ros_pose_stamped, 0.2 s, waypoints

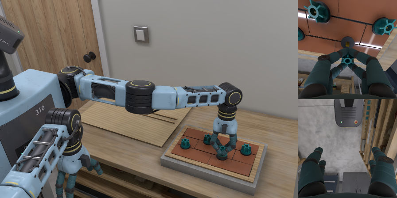R 284 -21 211, 0 0 -100, 0 100 0, 112, tips 19 -66 131, 19 66 131, -19 66 131, -19 -66 131. L 575 404 106, 0 -13 -99, 99 17 -3, 0, tips 19 9 130, 19 -6 130, -19 -6 130, -19 7 130. Base. Camera 770 -417 832, -44 73 -52, 88 47 -7
right_pose: {position: {x: 0.2842, y: -0.0215, z: 0.2115}, orientation: {x: 0.000, y: -1.000, z: 0.000, w: 0.001}}
right_gripper: {position: 0.1117}
right_thumb: {thumb_x: 0.0186, thumb_y: -0.0658, thumb_z: 0.1312}
right_index: {index_x: 0.0186, index_y: 0.0657, index_z: 0.1312}
right_middle: {middle_x: -0.0186, middle_y: 0.0657, middle_z: 0.1312}
right_ring: {ring_x: -0.0186, ring_y: -0.0657, ring_z: 0.1312}
left_pose: {position: {x: 0.5753, y: 0.4037, z: 0.1059}, orientation: {x: 0.642, y: 0.764, z: -0.051, w: 0.041}}
left_gripper: {position: 0.0000}
left_thumb: {thumb_x: 0.0188, thumb_y: 0.0088, thumb_z: 0.1297}
left_index: {index_x: 0.0186, index_y: -0.0057, index_z: 0.1301}
left_middle: {middle_x: -0.0186, middle_y: -0.0063, middle_z: 0.1300}
left_ring: {ring_x: -0.0186, ring_y: 0.0070, ring_z: 0.1303}
base: {forward: 0.0000, left: 0.0000, turn_left: 0.000}

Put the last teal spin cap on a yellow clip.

right_pose: {position: {x: 0.2841, y: -0.0207, z: 0.2115}, orientation: {x: 0.000, y: -1.000, z: 0.001, w: 0.001}}
left_pose: {position: {x: 0.5714, y: 0.4208, z: 0.1018}, orientation: {x: 0.643, y: 0.763, z: -0.050, w: 0.041}}
left_thumb: {thumb_x: 0.0187, thumb_y: 0.0018, thumb_z: 0.1268}
left_index: {index_x: 0.0186, index_y: 0.0043, index_z: 0.1261}
left_middle: {middle_x: -0.0186, middle_y: 0.0097, middle_z: 0.1220}
left_ring: {ring_x: -0.0186, ring_y: -0.0078, ring_z: 0.1224}
base: {forward: 0.0001, left: 0.0000, turn_left: 0.000}
